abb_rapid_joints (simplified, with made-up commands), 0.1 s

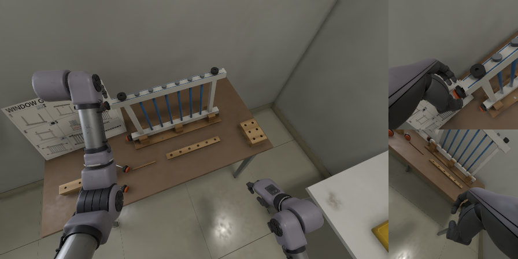R joints -28 13 134 19 -68 -12, 316 -268 118, 0 0 -100, 94 35 0, 7, tips 16 31 108, 22 62 110, 5 44 74, -11 40 66, -27 38 59. L joints 47 1 83 -2 -93 8, 672 288 351, 1 -3 -100, -99 -15 -1, 44, tips 15 -17 124, 23 -76 125, 5 -76 125, -11 -40 66, -27 -38 59. Torso joints 477. Base. Head -6 60. Camera 226 -7 854, 50 -6 -87, -11 -99 0
T_ROB_R: MoveAbsJ [-28.4,12.9,134.1,18.8,-68.3,-11.6], v10, fine, tool0;
T_ROB_R: g_MoveTo 6.9;
T_ROB_R: Set_thumb [15.7,30.9,108.3];
T_ROB_R: Set_index [22.2,61.8,109.8];
T_ROB_R: Set_middle [5.0,43.7,74.1];
T_ROB_R: Set_ring [-11.3,40.3,66.1];
T_ROB_R: Set_little [-27.1,37.9,59.1];
T_ROB_L: MoveAbsJ [46.7,1.1,83.4,-2.4,-92.8,7.6], v10, fine, tool0;
T_ROB_L: g_MoveTo 44.1;
T_ROB_L: Set_thumb [15.0,-17.3,124.0];
T_ROB_L: Set_index [23.2,-76.4,125.1];
T_ROB_L: Set_middle [5.0,-76.4,125.2];
T_ROB_L: Set_ring [-11.3,-40.0,65.7];
T_ROB_L: Set_little [-27.1,-37.9,59.1];
Set_torso [477.2];
Set_base [0.0,0.0,0.0];
Set_head [-6.4,59.9];

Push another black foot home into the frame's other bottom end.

T_ROB_R: MoveAbsJ [-28.5,12.9,134.1,18.7,-68.3,-11.6], v10, fine, tool0;
T_ROB_R: Set_thumb [15.8,30.9,108.3];
T_ROB_R: Set_index [21.7,61.2,109.8];
T_ROB_R: Set_middle [5.0,43.9,73.5];
T_ROB_R: Set_ring [-11.5,40.3,66.2];
T_ROB_R: Set_little [-27.3,37.8,58.6];
T_ROB_L: MoveAbsJ [48.2,2.6,87.8,-0.1,-98.7,6.2], v200, fine, tool0;
T_ROB_L: g_MoveTo 44.0;
T_ROB_L: Set_thumb [15.1,-17.4,124.0];
T_ROB_L: Set_index [23.5,-76.6,125.1];
T_ROB_L: Set_ring [-11.4,-40.2,66.1];
T_ROB_L: Set_little [-27.2,-37.9,59.2];
Set_base [0.0,0.1,0.0];
